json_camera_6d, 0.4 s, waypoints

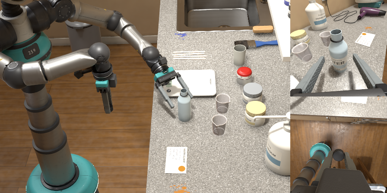R -128 34 1692, 8 76 65, -11 66 -75, 30. L 140 15 1880, 51 80 -30, -84 40 -35, 78. Camera 1333, -8 -75 -66
{"right": {"position": [-0.128, 0.034, 1.692], "rotation": [0.990, 0.012, -0.140, -0.113, 0.655, -0.747], "gripper": 0.030}, "left": {"position": [0.140, 0.015, 1.880], "rotation": [0.159, -0.435, -0.886, -0.845, 0.404, -0.350], "gripper": 0.078}}

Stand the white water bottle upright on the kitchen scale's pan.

{"right": {"position": [-0.128, 0.034, 1.692], "rotation": [0.990, 0.013, -0.140, -0.114, 0.656, -0.746], "gripper": 0.000}, "left": {"position": [0.163, 0.047, 1.855], "rotation": [0.158, -0.434, -0.887, -0.845, 0.406, -0.349], "gripper": 0.073}}
